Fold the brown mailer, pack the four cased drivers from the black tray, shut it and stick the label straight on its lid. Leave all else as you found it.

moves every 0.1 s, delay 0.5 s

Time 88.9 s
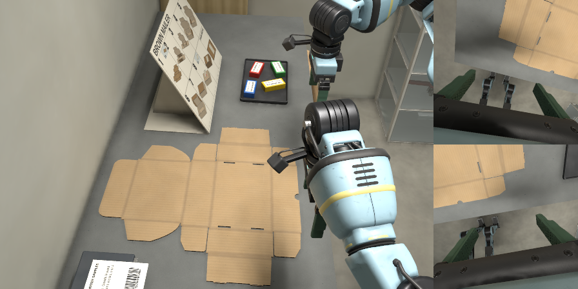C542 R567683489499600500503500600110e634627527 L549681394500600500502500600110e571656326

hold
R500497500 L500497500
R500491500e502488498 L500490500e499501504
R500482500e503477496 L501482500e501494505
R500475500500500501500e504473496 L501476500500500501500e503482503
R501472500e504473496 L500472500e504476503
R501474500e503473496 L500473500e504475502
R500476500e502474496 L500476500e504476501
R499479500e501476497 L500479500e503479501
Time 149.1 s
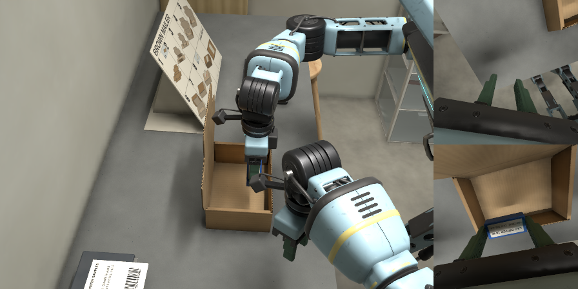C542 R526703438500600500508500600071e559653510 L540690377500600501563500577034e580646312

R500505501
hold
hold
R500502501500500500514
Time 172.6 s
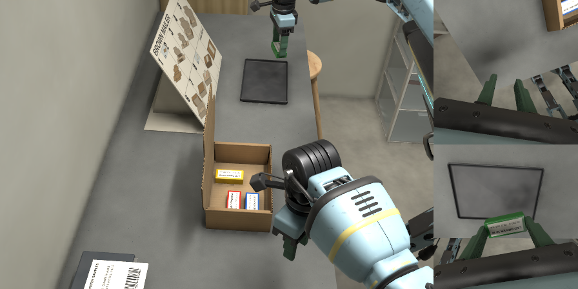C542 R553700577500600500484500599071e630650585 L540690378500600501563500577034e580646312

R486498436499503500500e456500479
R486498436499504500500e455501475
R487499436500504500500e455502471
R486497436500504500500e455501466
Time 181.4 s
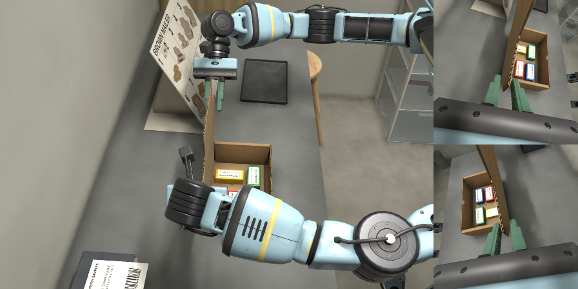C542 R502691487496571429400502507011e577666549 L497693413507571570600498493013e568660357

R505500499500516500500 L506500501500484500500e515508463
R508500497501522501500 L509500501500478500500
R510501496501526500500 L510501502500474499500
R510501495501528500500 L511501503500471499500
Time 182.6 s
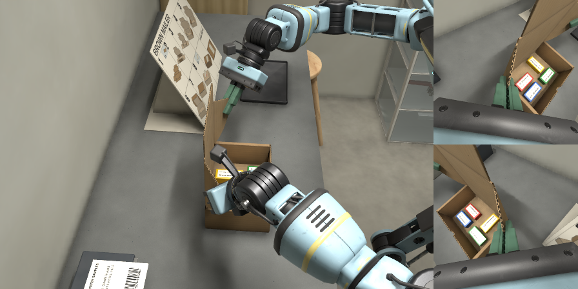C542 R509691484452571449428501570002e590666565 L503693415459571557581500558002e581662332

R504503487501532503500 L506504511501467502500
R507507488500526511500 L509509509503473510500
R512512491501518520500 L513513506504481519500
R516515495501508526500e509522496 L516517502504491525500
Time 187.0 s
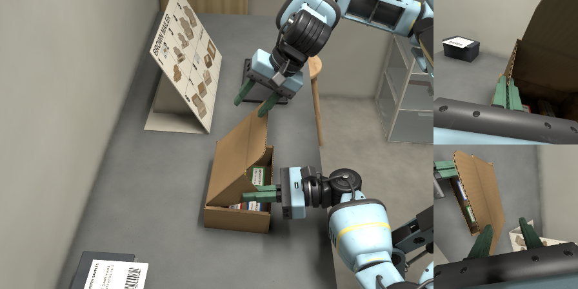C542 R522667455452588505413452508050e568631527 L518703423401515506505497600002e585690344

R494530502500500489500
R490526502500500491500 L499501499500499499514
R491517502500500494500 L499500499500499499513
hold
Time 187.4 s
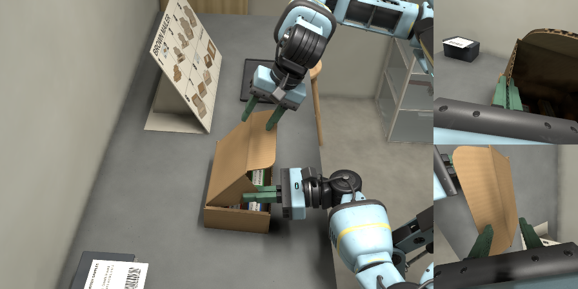C542 R527677455464593503407464508050e567636527 L519703423401514506505498600002e585690344

hold
hold
L509500498499502495500
L522499496497504490500
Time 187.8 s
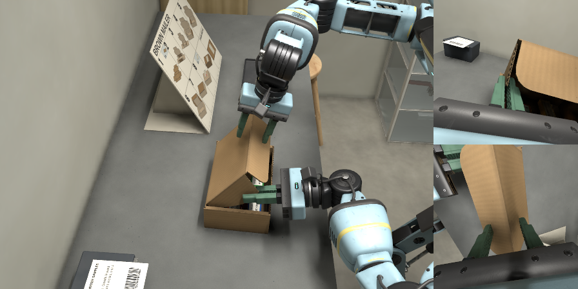C542 R524688455479598502403479509051e566642525 L518703422401515505505497600013e585690344

L524502492496507483500
L515507489495509477485e503476474
L506511489495511473500e500468476
L501515491494512471500e498468481
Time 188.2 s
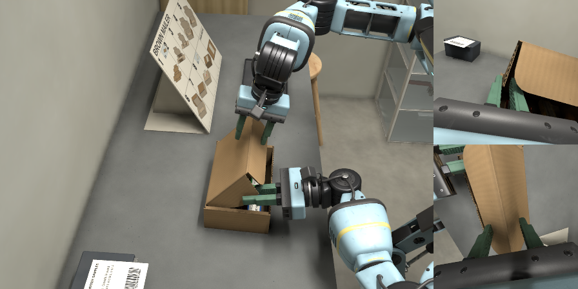C542 R524688455480598502402480509051e566643525 L519703422401516505505498600015e585690344

L499517496495512473500e496475490
R498503501 L499518500495509477500e492481499
R500510501501500505500 L499513502496506485500e493490503
R504519501501500511500
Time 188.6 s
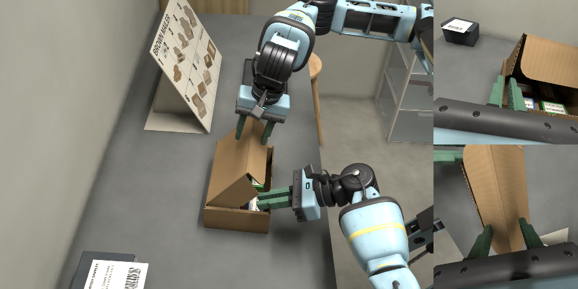C542 R524688455480598502402480509051e566643525 L527705419411543514516501599004e587684336

R506526501501500513500
R505527501501500514500
R506529500501500512500
R506529500501500509500e501511503
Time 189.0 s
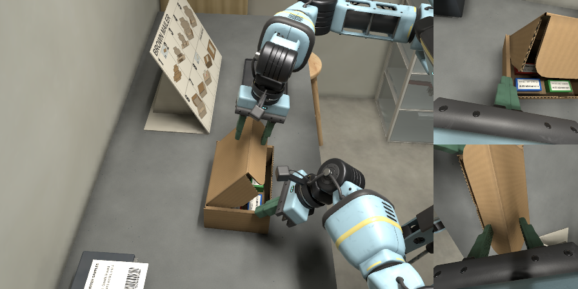C542 R524689455479598502403479509051e566643525 L526711417434572521530500595000e585673332

R510526500500500496500
R516519500499500481500
R517517500498501473500
R515518500498500472500
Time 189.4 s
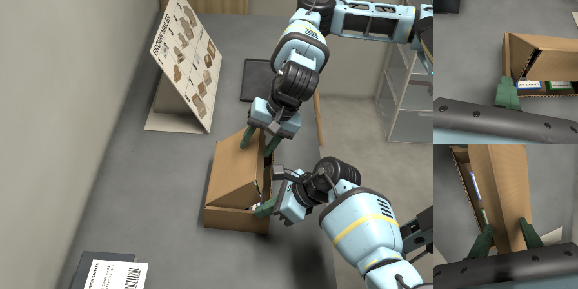C542 R527698455461592503408461508051e566647528 L526711417436574521532500595000e584672332

R511516499498500478500
R505513500499500486500
R502507500500500493500
R501503500500500497500
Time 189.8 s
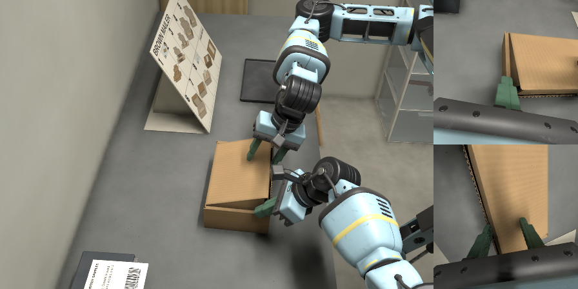C542 R532706454472596502405472509051e566651528 L526711417436574521532500595000e584672332

R500503500
hold
hold
R499490501 L499490499
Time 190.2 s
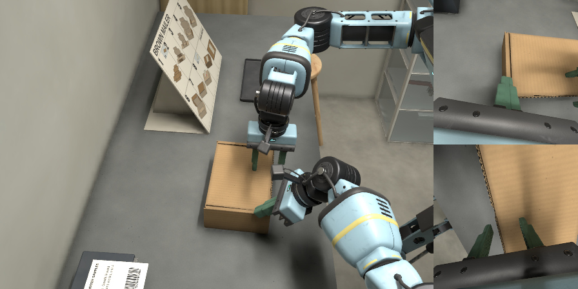C542 R535712454498600500400498509050e566656526 L526711417436574521532500595000e584672332

R497478502500502499500 L496477496498501500500
R491472505500510500500 L487472487491504505500
R486477509500519500480e499485502 L479480478482509511526
R481483512500527500500 L470490470476512514500e502483491
R478489514500532500500 L464499464473514516500e505486490
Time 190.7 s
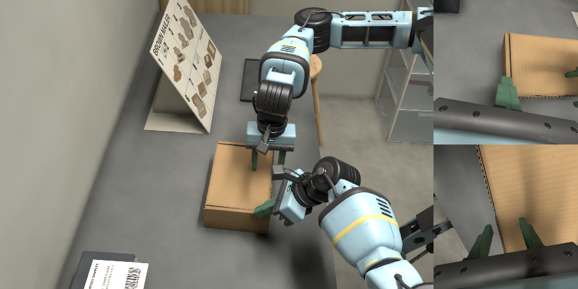C542 R535712454499600500400499509050e566657525 L526711417436574521532500595000e584672332

R477492515500533500500 L461502463471515517500e507490489
R477494516501533500500 L463503463471515517500e507495491
R476492516501534501500 L463502464471515517500e507496491
R476493515500533501500 L463502463471515517500e507497492
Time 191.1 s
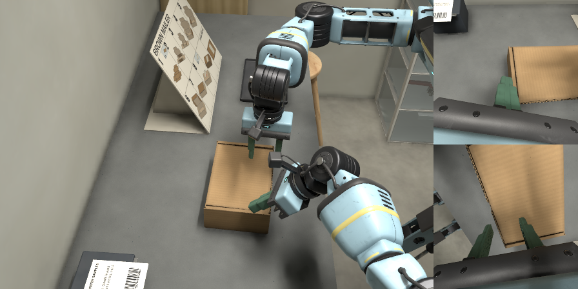C542 R532702456500600500403500523046e566652526 L521702412432572516537515592000e583666331

R478494514500530500500 L463502465471515517500e507499493
R480494512500527500500 L463502466472515517500e506503495
R485496509500521500500 L465505470474514516500e503505498
R490497507500514501500 L467507475477512514500e499507502
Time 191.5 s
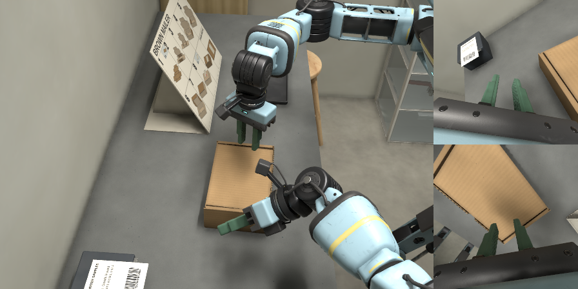C542 R522698463500600500425500566030e566649527 L505702397419558505546559566026e586661326

R495498504501507501500 L470510485486508509500
R498499502 L475514494495503504500
R499500500500500500500 L486510500
L496505501
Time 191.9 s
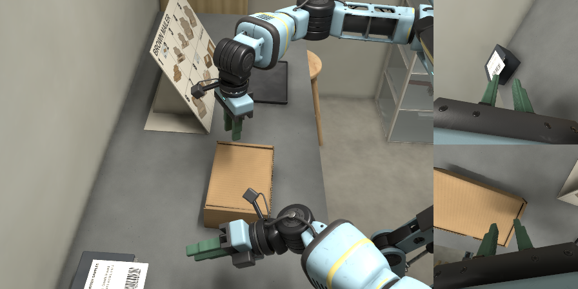C542 R513695469500600500462500592030e566647525 L489702381407538503537590523026e588660324

hold
R501500500
L498501500
L488503501
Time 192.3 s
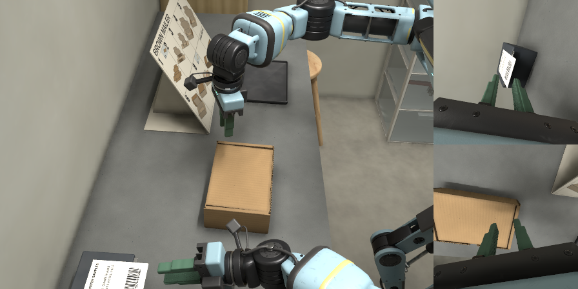C542 R510695471500600500474500597030e565647524 L476706374404526507526597498026e587664326

L478506503
L475507503
L478507502
L488503501
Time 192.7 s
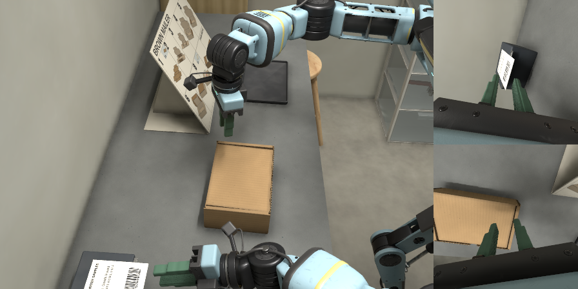C542 R510695471500600500474500597030e565647524 L475707374404525507525597498026e586665327

L496501501
hold
hold
L501500500500500500474
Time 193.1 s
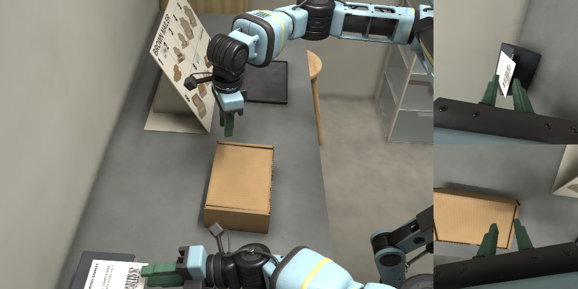C542 R510695471500600500474500597030e565647525 L468710375404526507526597498026e582667333

hold
L500500499
hold
L500500500500500499500
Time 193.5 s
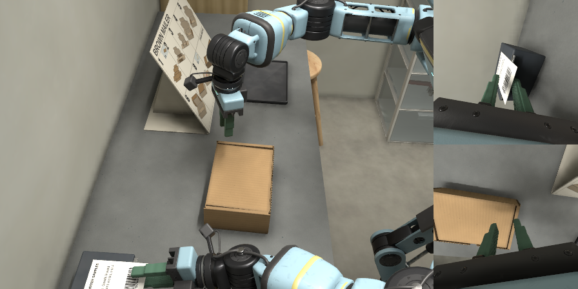C542 R510695471500600500474500597030e565647525 L464710375404526507526597498026e580668336

L499494500
L498486500
L497477500e498482497
L498474500e497479497
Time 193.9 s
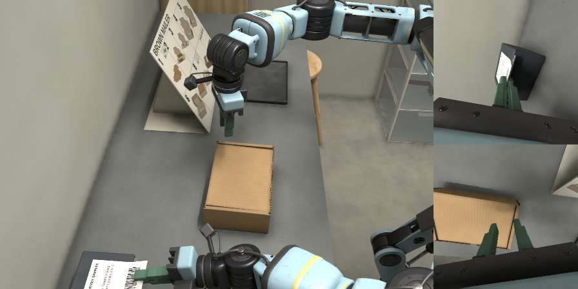C542 R510695471500600500474500597030e565647525 L465710375404525507525597498000e580668336

L497472500
L498476500
L498485500
hold
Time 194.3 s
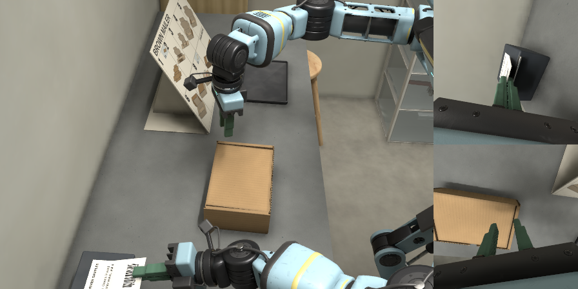C542 R510695471500600500474500597030e565647525 L464705375404526507526597498000e580664335

hold
hold
L510500512
L521500525
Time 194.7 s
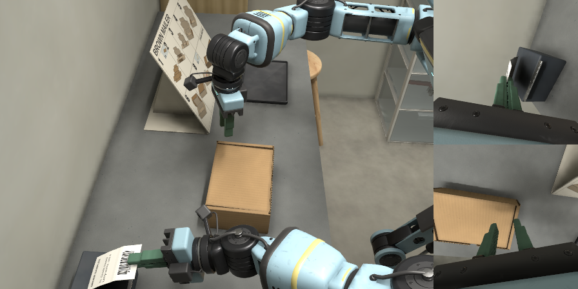C542 R510695471500600500474500597030e565647525 L463695375404526507526597498000e579658334

L532500537500501500500
L538500544e500499500
L542500549500501500500e496501506
L543500552e493502510
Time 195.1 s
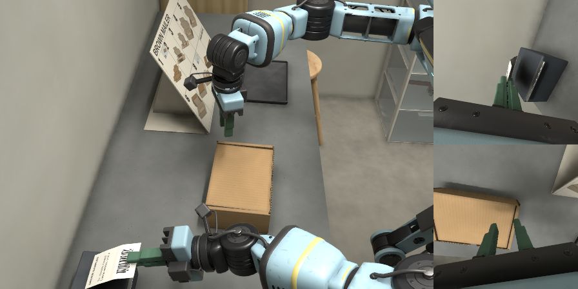C542 R510695471500600500474500597030e565647525 L463695375404526507526597498000e579657334

L543501553500501500500e491505514
L543500553499502500500e488506520
L543499552e487507524
L544501552500501500500e485509530
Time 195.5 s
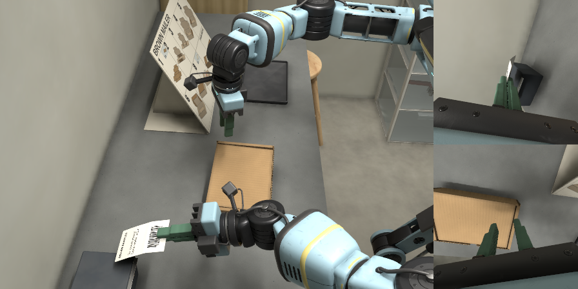C542 R510695471500600500474500597030e565647525 L478695392404526508526597498000e580657333

L544500553e485511534
L543501552500501500500e485511540
L541500550e487511543
L538501546500501500500e489511543
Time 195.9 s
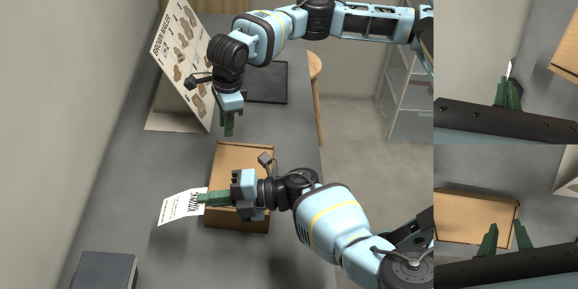C542 R510695471500600500474500597030e565647525 L496695414404526510526597497000e576659339

L531500537500501500500
L523501527
L512499515
hold
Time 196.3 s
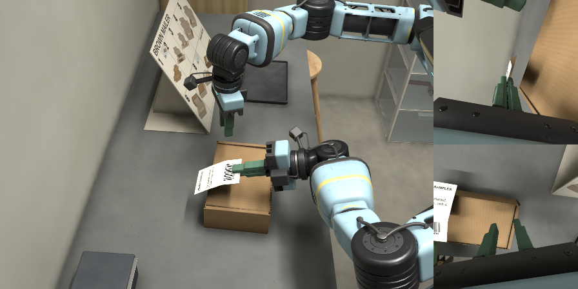C542 R510695471500600500474500597030e565647525 L517695440404526512526597497000e569664358

hold
hold
L500510501500501500500
L501520502
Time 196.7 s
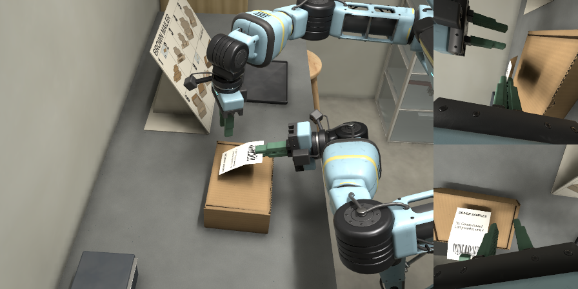C542 R510695471500600500474500597030e565647525 L527695452404526513526597497000e567667369

L503524502
L506522501e503510504
L507521499
R500501498500502500500 L507519499
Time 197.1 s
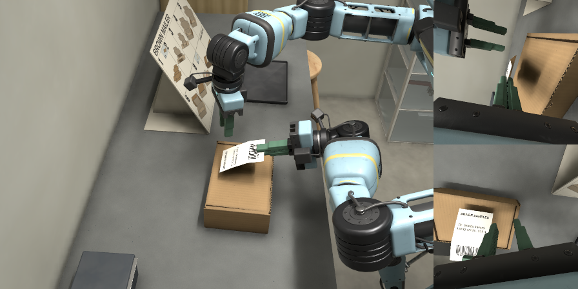C542 R510695471500600500474500597030e565647525 L527695452404526513526597497000e567668370

R500506487500509500500 L504513499
R499510474500518500500
R500517466500525500500
R500524465500527500500
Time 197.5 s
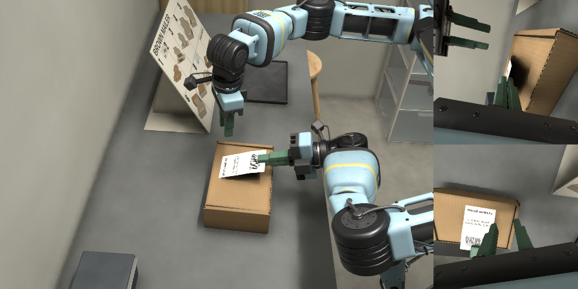C542 R510695471500600500474500597030e565647525 L529705453404526513526597497000e568673371

R500527476500518501500
R500526489
R499519498
R500512500 L500499500500500500514
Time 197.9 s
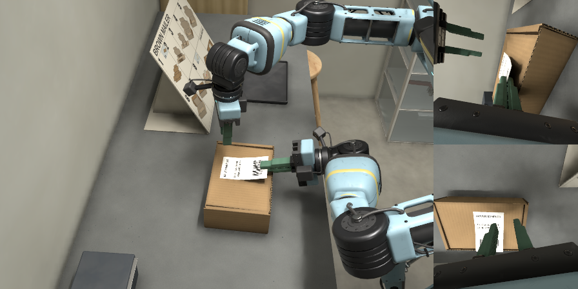C542 R510698463500600500492500600030e565648520 L531709452404526513525597497000e569676372

R500507500 L500498500500500500513
R500506500 L500498500
R500504500
hold
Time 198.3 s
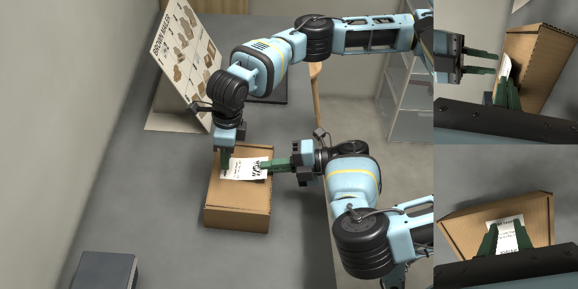C542 R510709455500600500514500599030e564654511 L531709452404526513526597497000e569676372

hold
hold
L500500500
hold
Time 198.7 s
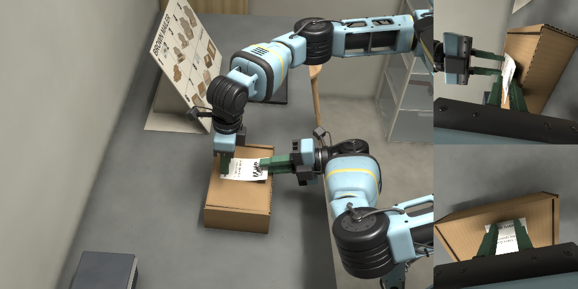C542 R510711455500600500514500599030e564656510 L531709452404526513526597497013e569675372

hold
L508497499
L516495497
L521494496
L521494495500500499500e499499500
L510496486499500495500e499493488
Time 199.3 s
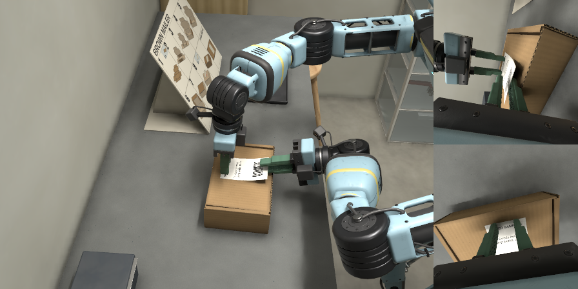C542 R510711455499600500514500599030e564656510 L531709452404526513526597497013e569675372

L496499475499500492500e501489472
L488499467499500489500e504485461
L487499464498500487487e507483457
L486499463498500487500e510481457
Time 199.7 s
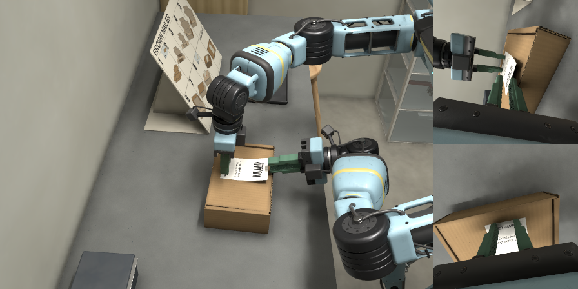C542 R510711455499600500514500599030e564656510 L537707451404526513526597497013e569676371

L486501464498500487500e512482460
L488507468498500488500e512487466
L491514473499500490500e512494474
L494518484e508501486
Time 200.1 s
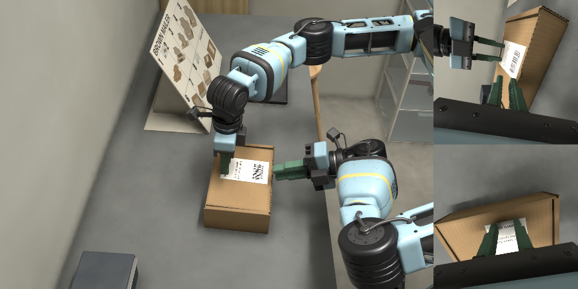C542 R510711455499600500514500599030e564656511 L537706442408536513536593496013e570672361

R502503500 L497517495
R508503499e500498505 L500511500
R516503498 L500506501
R521503497
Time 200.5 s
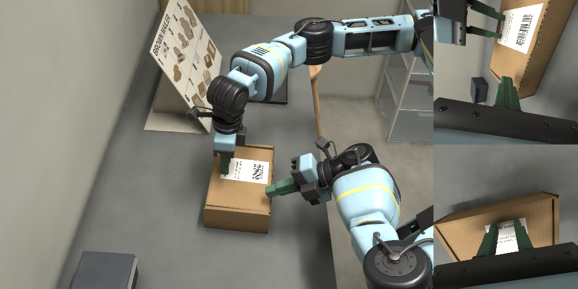C542 R510711455499600500514500599030e564656510 L532707427416553512553585493000e574665344

R523504497
R524503497
R524503497
R523503497
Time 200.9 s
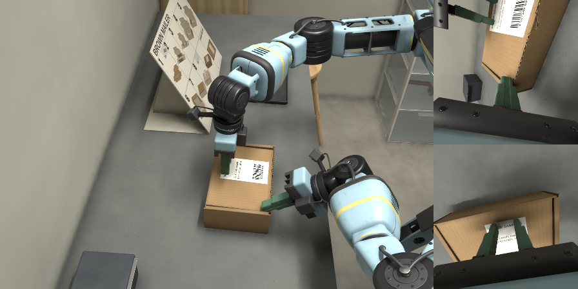C542 R511711455499600500514500599030e564655511 L530712422418556511556583493000e577666341

R523503497
R522503497
R519503497
R512503498
